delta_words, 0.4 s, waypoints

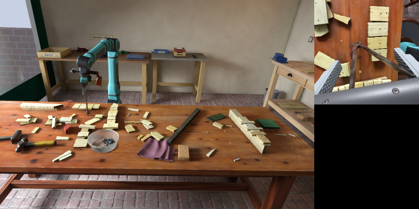R -524 559 1381, -19 96 21, -22 -25 94, 101. Base. Camera 1543, 2 44 90, 100 -4 0

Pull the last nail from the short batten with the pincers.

R left 4 down 2 tipaway 1 open 9 B500500500
